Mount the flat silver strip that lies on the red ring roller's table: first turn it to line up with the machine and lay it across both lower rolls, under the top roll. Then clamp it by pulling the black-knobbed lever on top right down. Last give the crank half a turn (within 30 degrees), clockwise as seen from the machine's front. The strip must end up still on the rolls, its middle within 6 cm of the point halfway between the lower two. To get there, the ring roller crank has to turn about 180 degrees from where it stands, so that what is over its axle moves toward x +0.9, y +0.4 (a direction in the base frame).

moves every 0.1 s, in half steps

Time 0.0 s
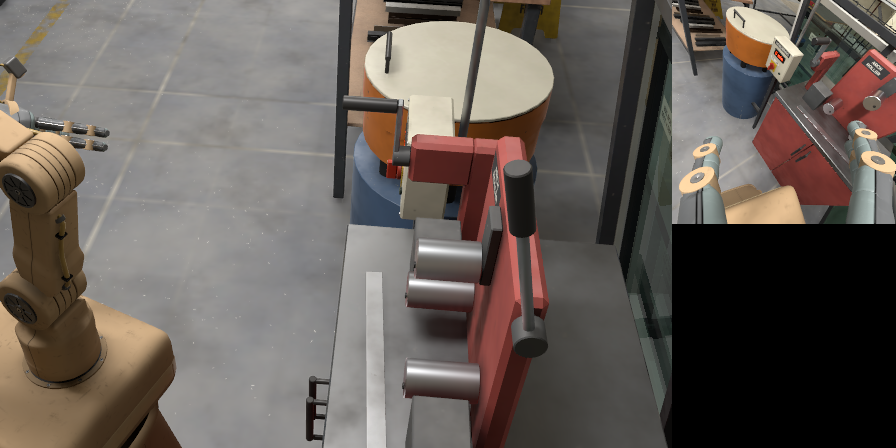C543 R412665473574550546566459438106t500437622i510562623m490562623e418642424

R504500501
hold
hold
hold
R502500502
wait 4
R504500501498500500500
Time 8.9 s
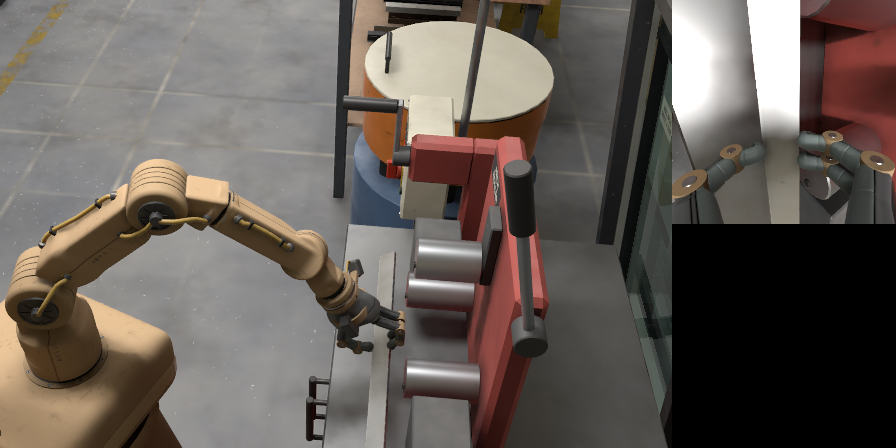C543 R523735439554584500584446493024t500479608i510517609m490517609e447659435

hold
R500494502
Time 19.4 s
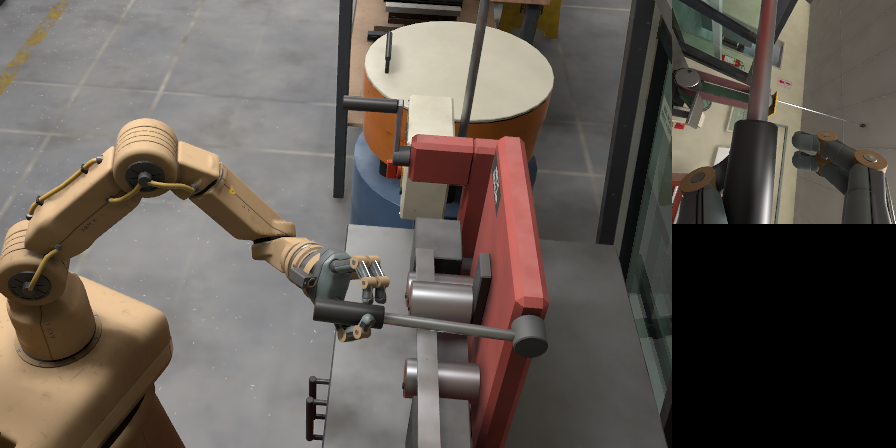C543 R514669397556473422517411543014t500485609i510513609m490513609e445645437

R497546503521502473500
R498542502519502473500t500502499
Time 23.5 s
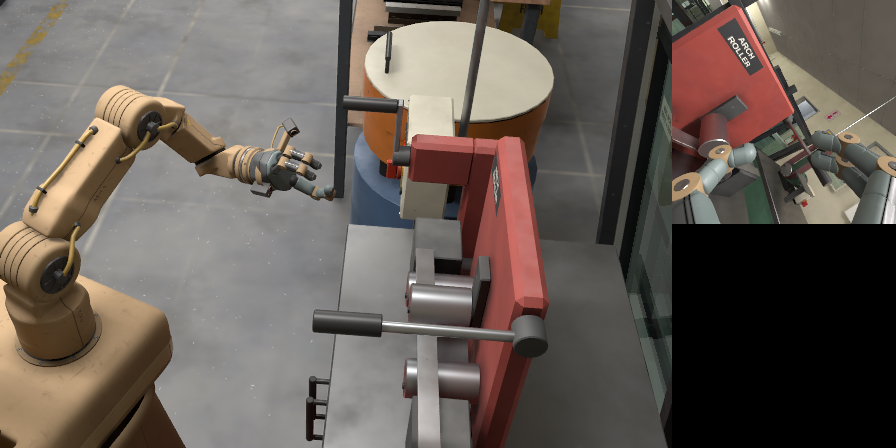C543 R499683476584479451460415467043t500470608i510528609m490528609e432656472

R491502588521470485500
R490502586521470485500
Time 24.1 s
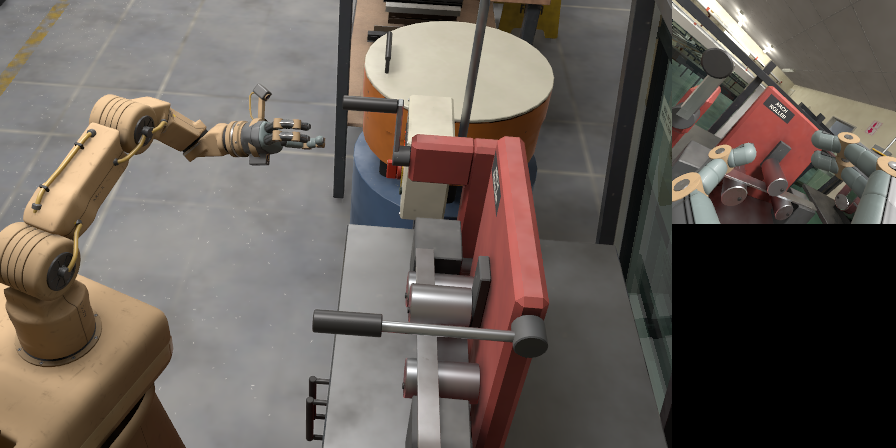C543 R495683504593472474462433436043t500470608i510528609m490528609e427664480

R498496574520468487500
R509496568520470487500
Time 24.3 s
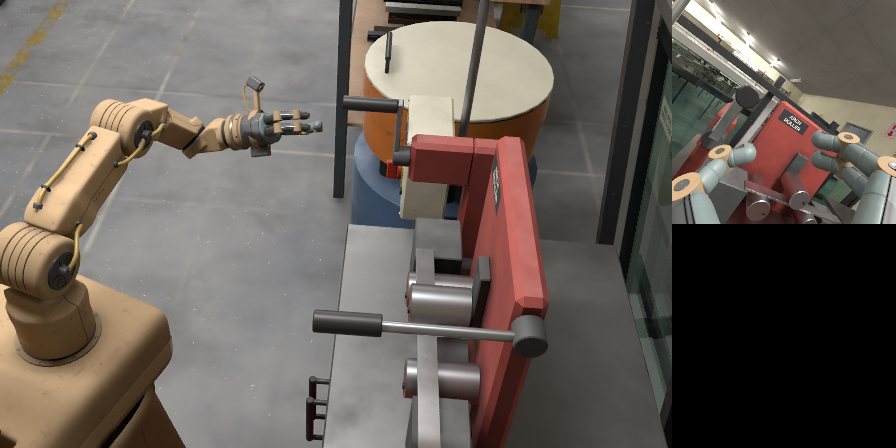C543 R495682512594469482467440427043t500470608i510528609m490528609e426667482

R523494558519470486500
R540490544517474486500
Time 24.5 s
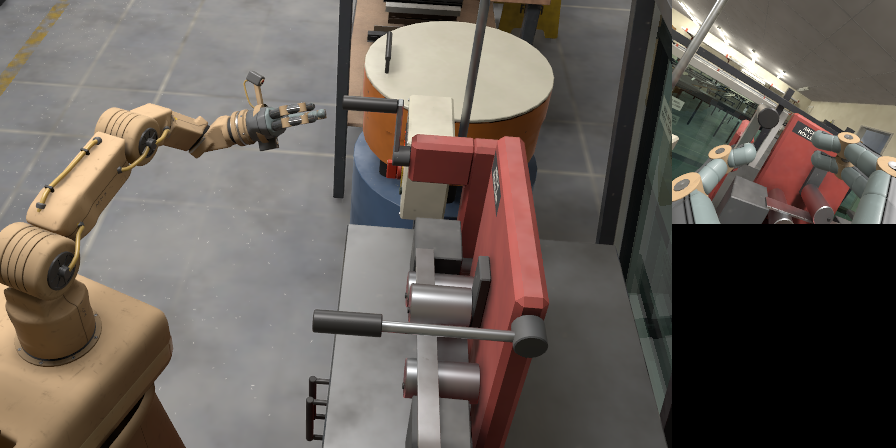C543 R498681518593465490471447420043t500470608i510528609m490528609e427671482

R553488529516476488500
R560488513512480489500
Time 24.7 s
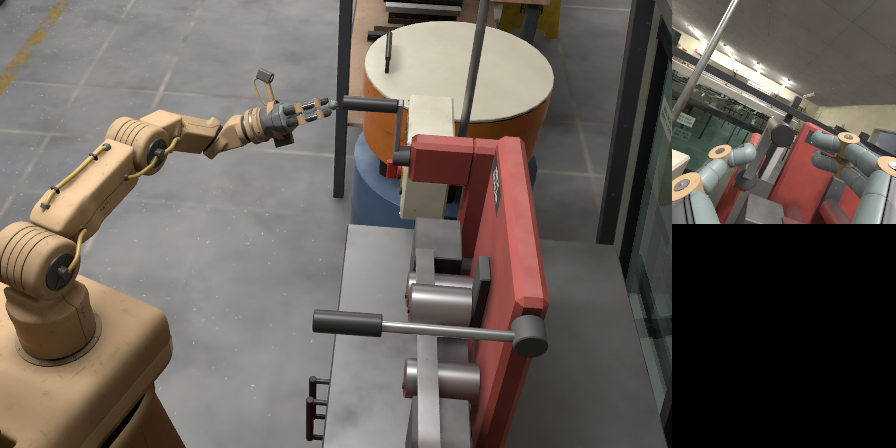C543 R504680521592462495476453415043t500470608i510528609m490528609e429675482

R558488504508486492500
R549490499505490495500
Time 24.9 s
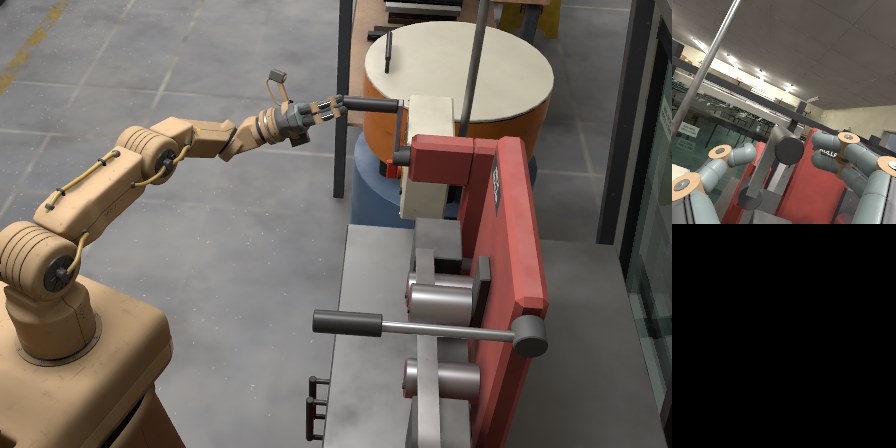C543 R508679521592460497478456413043t500470608i510528609m490528609e433678481

R536494496503492497500
R520498498
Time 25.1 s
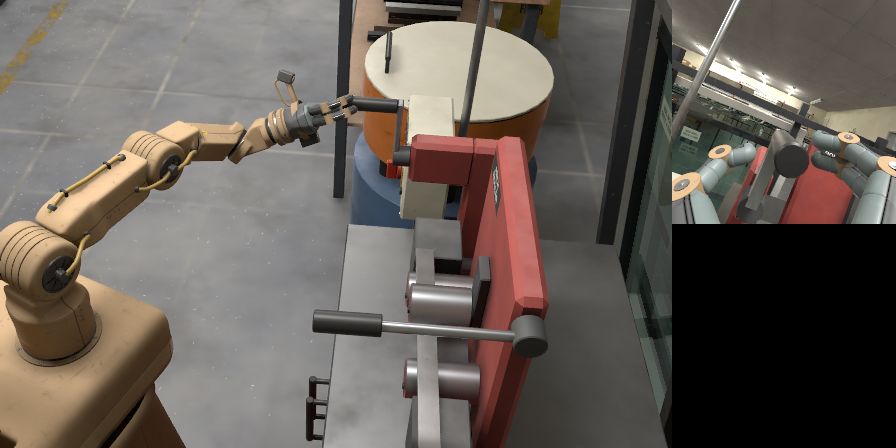C543 R512678521591459499480457412043t500470608i510528609m490528609e435680480

hold
hold
hold
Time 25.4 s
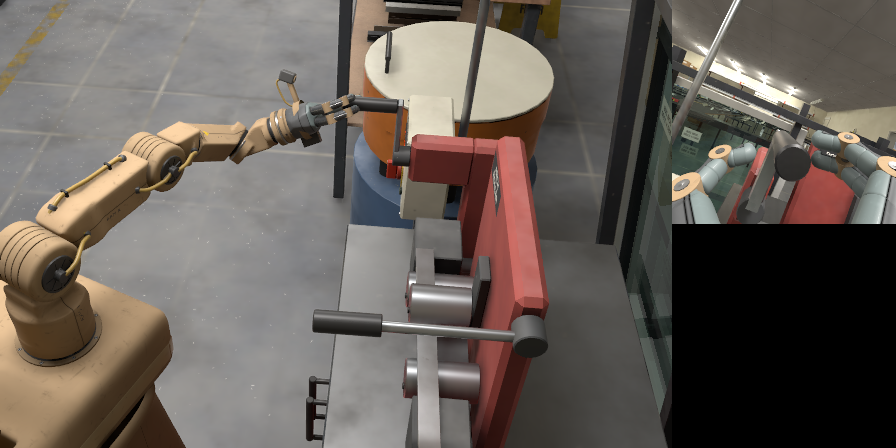C543 R513678521591459500480457412043t500470608i510528609m490528609e435680480

R502500498
Rt500506500i500496500m500496500
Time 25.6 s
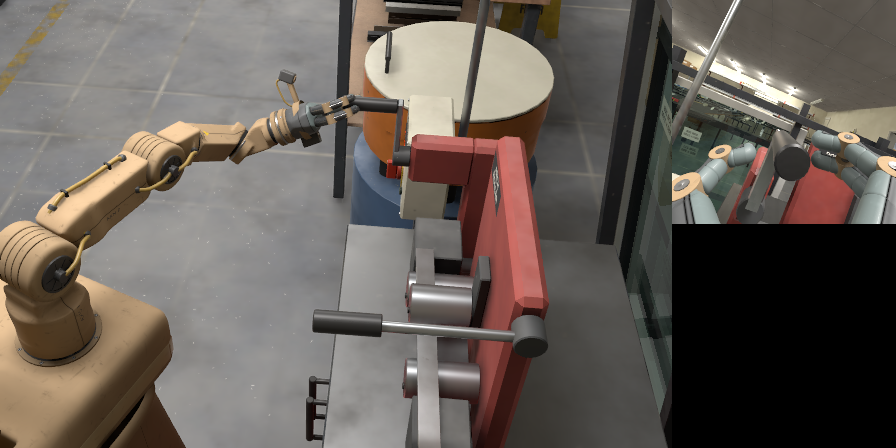C543 R513678521591459500480457412043t500471608i510528609m490528609e435680480

R507498496t500507500i500495500m500495500
R509498496
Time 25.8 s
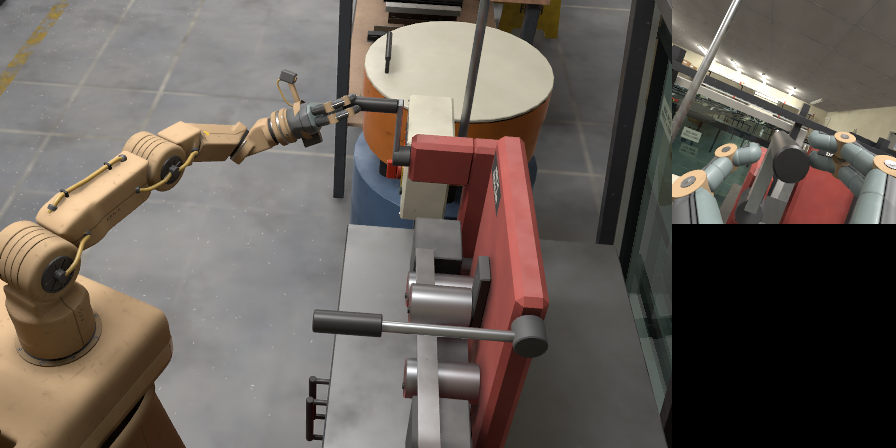C543 R513678521591459500480457412035t500476608i510525609m490525609e435680479

Ri500495500m500495500
R504500499i500495500m500495500
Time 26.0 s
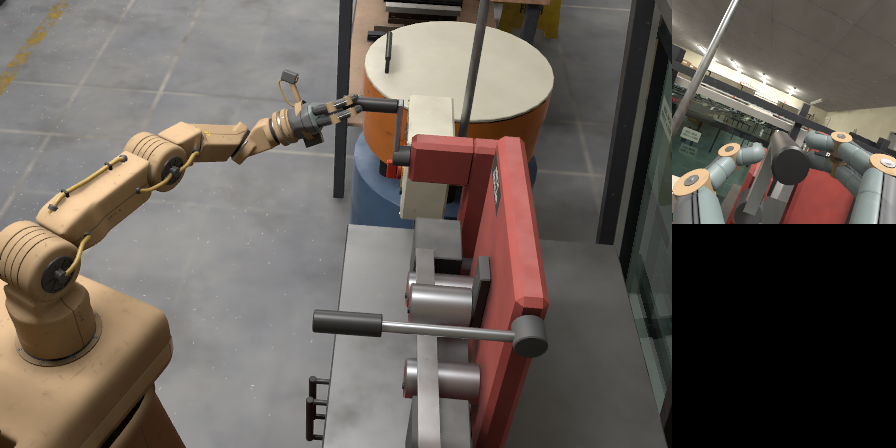C543 R514678521591459500480457412031t500477608i510522609m490523609e436680479

Rt500501500i500495500m500495500
Rt500502500i500495500m500495500
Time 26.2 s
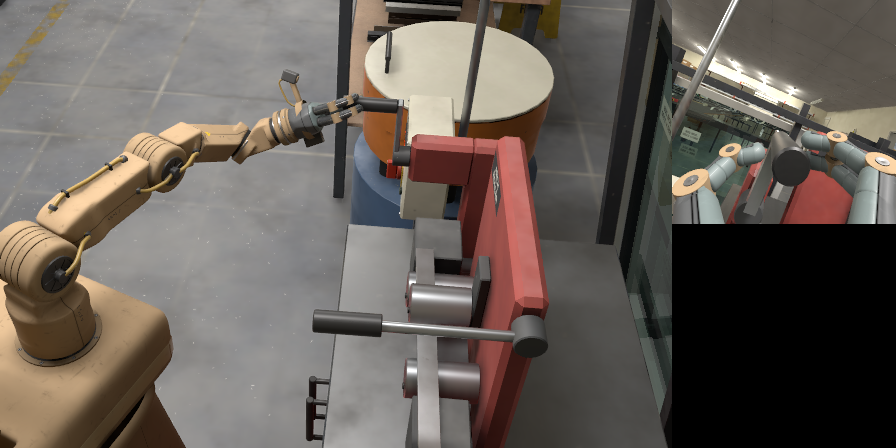C543 R514678521591459500480457412027t500478608i510519609m490520609e436681479

Rt500503500i500495500m500495500
R500500500498500498500t500503500i500495500m500495500
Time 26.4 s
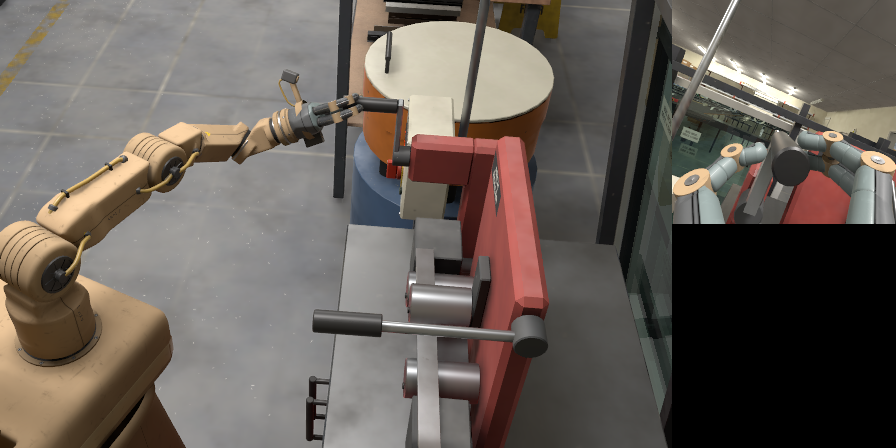C543 R514678521591459500480457412024t500479608i510517609m490518609e436681479

R501500506492500500500t500504500i500495500m500501500
R503502514484498500500t500504500i500495500m500501500
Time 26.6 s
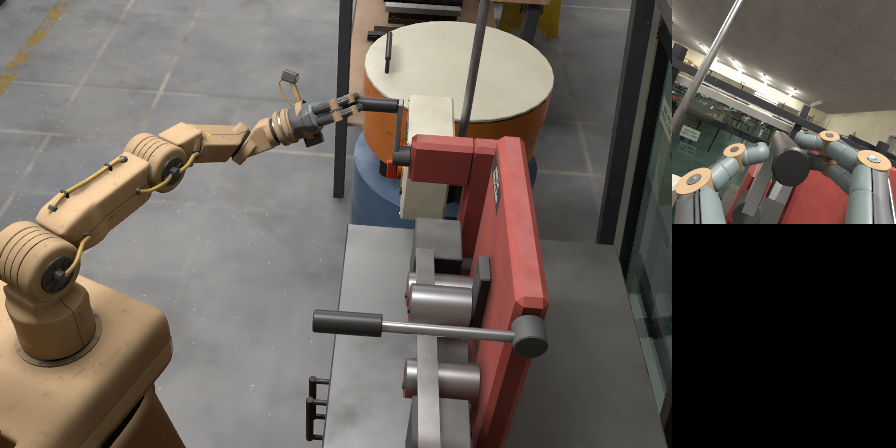C543 R514678521591458501480453414021t500482608i510515609m490518609e436681479

R503502522475498499500t500504500i500501500
R504504528469498501500t500504500i500501500
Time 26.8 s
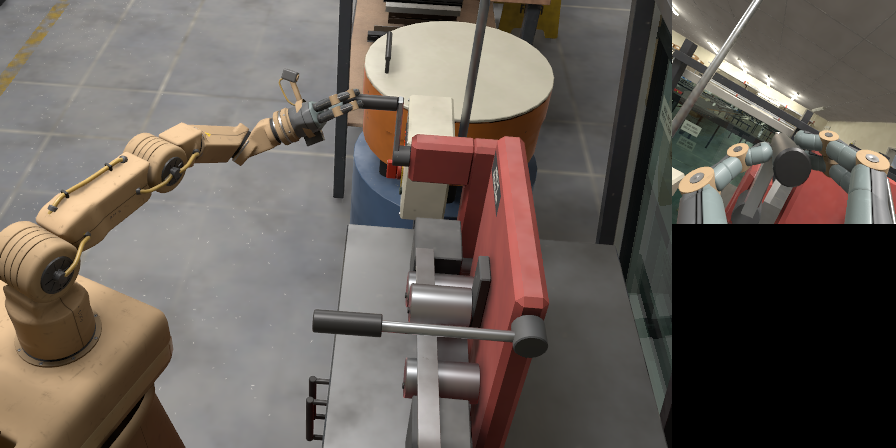C543 R514678524591458506481445419019t500484608i510515610m490519609e436680479

R505508532466498501500t500504500
R505510532463498500500t500504500
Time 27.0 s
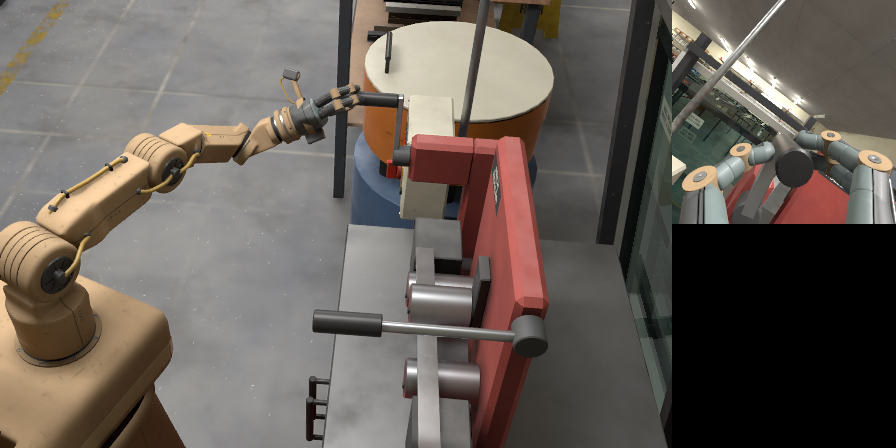C543 R514678526591460511481437425018t500485608i510516610m490520610e436681479

R505510532463498500500t500499499i500498499
R505512532463498500500t500504496i500493496m500493497
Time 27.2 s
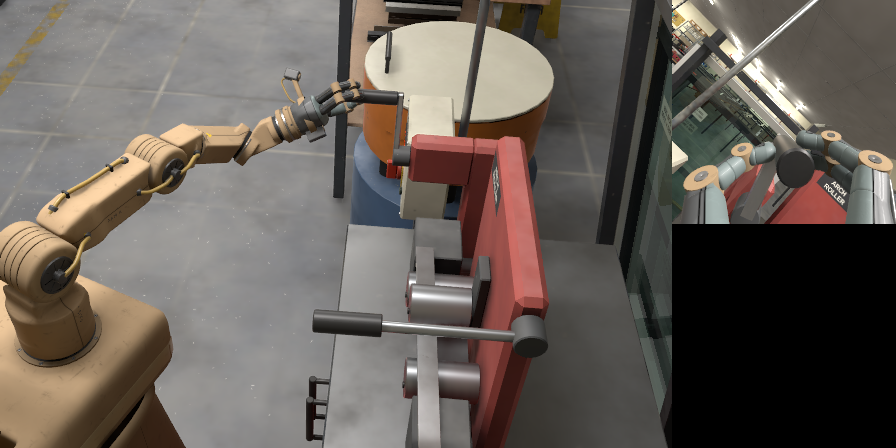C543 R514680531591462518481425436018t500486608i510516609m490520610e436681479

R504516530463496500500t500509493i500489494m500488495
R504518528464496502500t500512492i500488494m500486493
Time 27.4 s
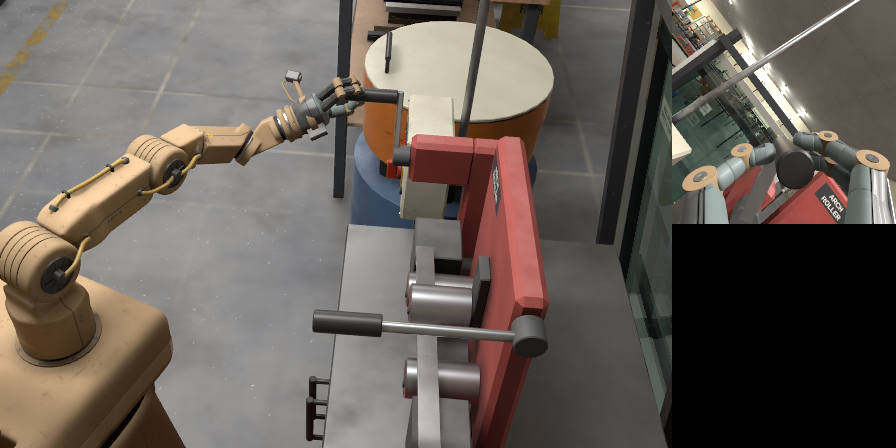C543 R515681534590465525482417447015t500487607i510513608m490519609e436681479

R504520528464498502500t500511493i500491495m500487494
R504522526463498500500t500511493i500491496m500487494
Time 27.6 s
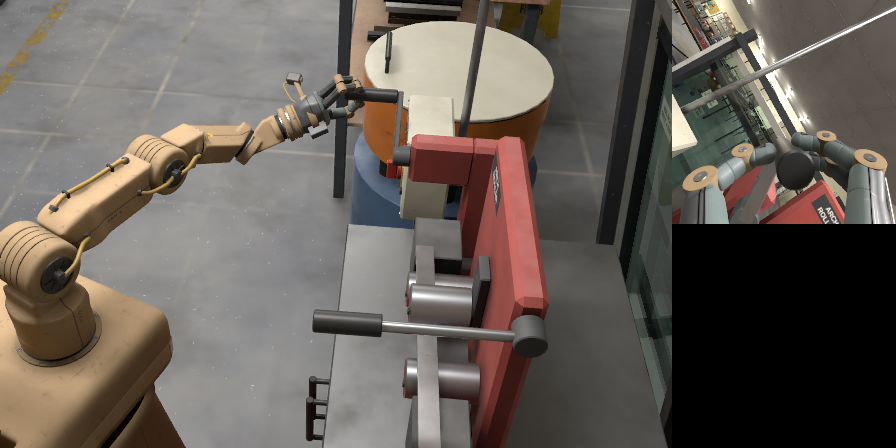C543 R515683537590469530483410459014t500487607i510512608m490519609e436681479

R503524524463498500500
R503526522463498500500t500512493i500491496m500486494
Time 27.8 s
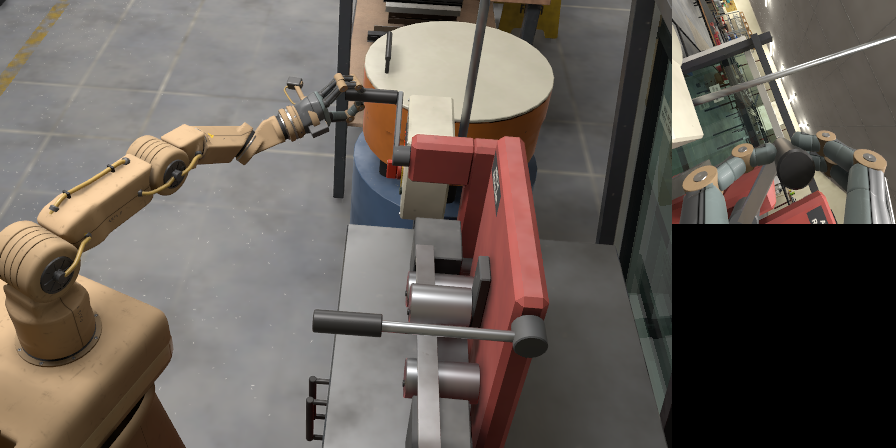C543 R515686540590474535483405472014t500487607i510512609m490519609e437681479

R502528520463496500500i500490495m500485494
R504528518463496500500
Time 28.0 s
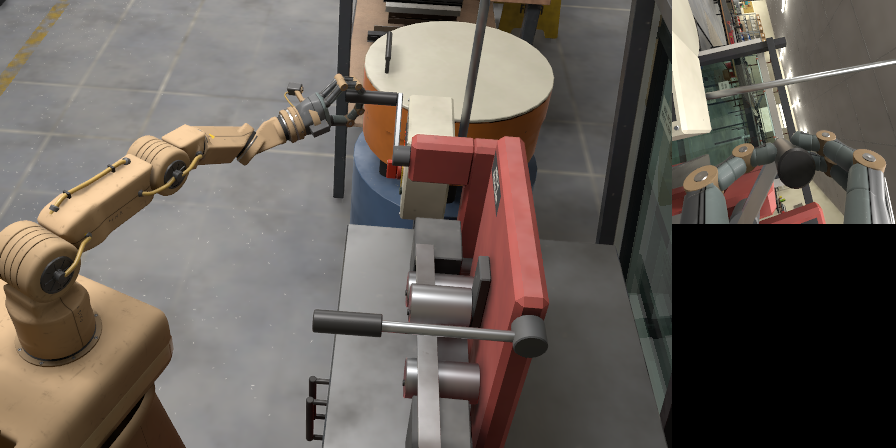C543 R515689542589479539484402485014t500488607i510512609m490519609e437681479

R503528516463498500500
R503530514463498500500
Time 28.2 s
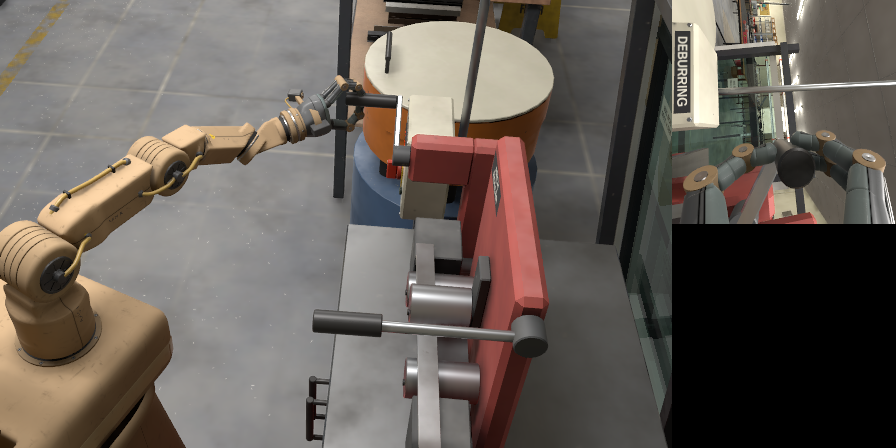C543 R515692544589485542484401499014t500487607i510512609m490519609e437682479

R503530512463498500500
R504532509463498500500
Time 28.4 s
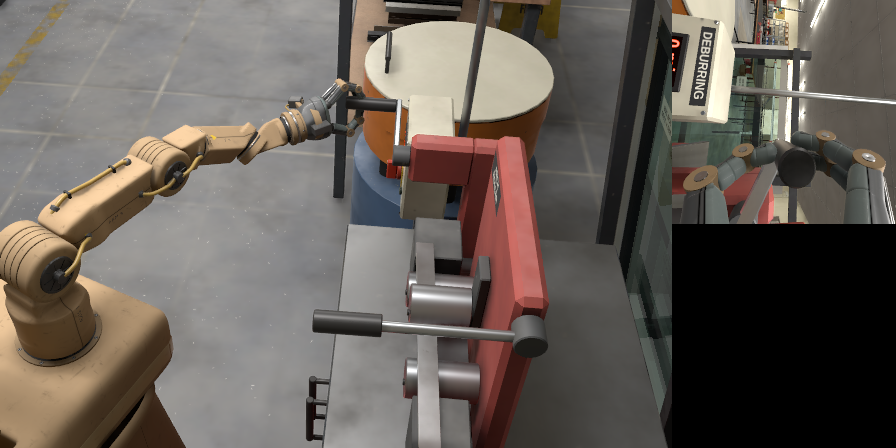C543 R515696545589491545484402513014t500487607i510512609m490519609e437682479

R504532507463498500500
R503532503463498500500
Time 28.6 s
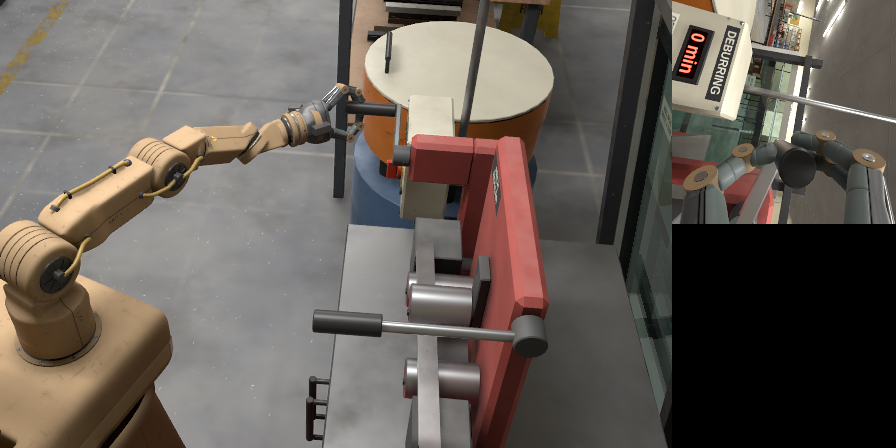C543 R516699546589498546484405526014t500487607i510512609m490519609e437682478

R502532502463496500500
R502532500463496500500
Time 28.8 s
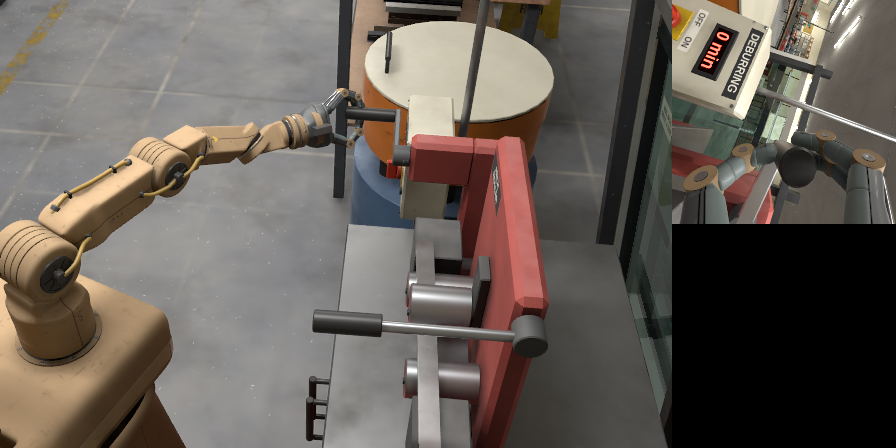C543 R516702547588503547484408536014t500488607i510512609m490519609e437682478

R503532497463498500500
R503532495463498500500
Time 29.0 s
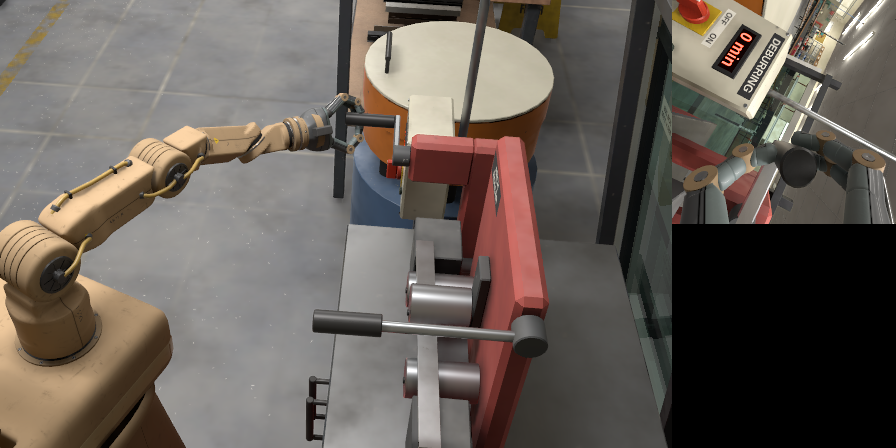C543 R516706547588510547484414548014t500488607i510512609m490519609e437682478

R502532491463498500500
R502532489463498500500
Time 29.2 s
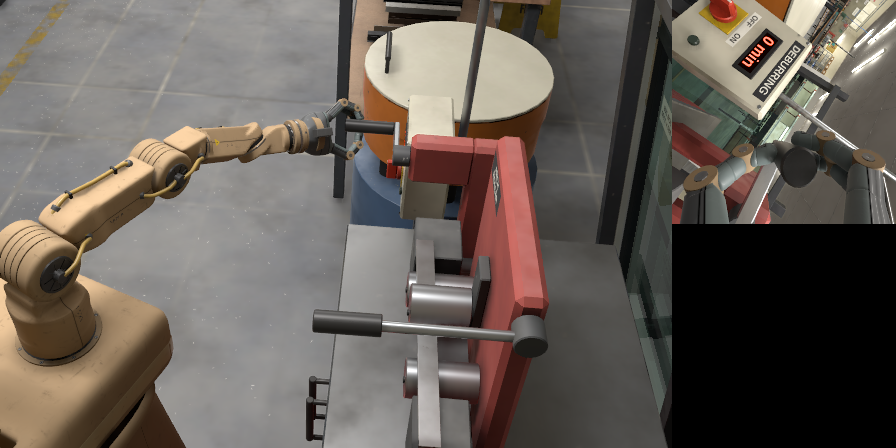C543 R515711546587518545484424562014t500488607i510512609m490520609e437683478

R501530487463496500500t500512493m500484492
R503528485463496500500
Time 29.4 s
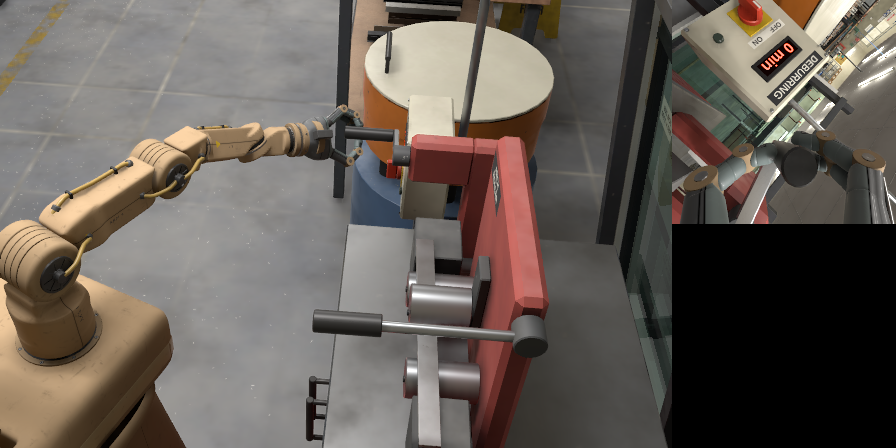C543 R515714545587525544483433572014t500488607i510513609m490520609e437683478

R502528481463498498500
R502528479463498498500
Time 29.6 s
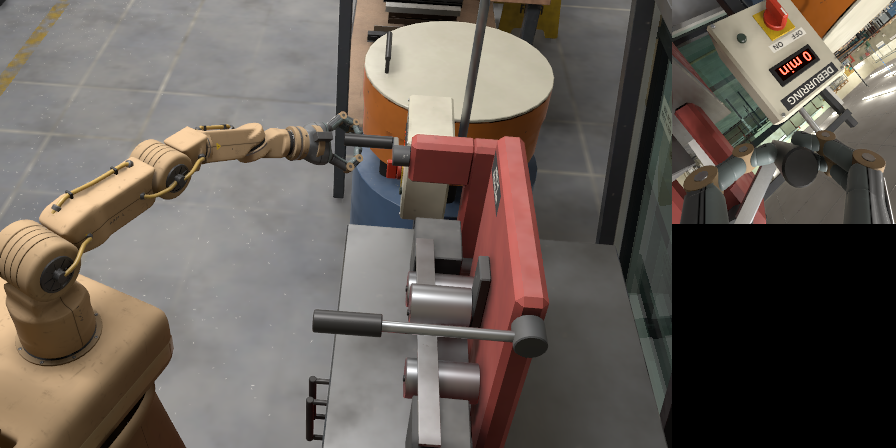C543 R515718543586530540482444581014t500488607i510512609m490520609e437683478

R501526477463498500500
R501522475463498500500
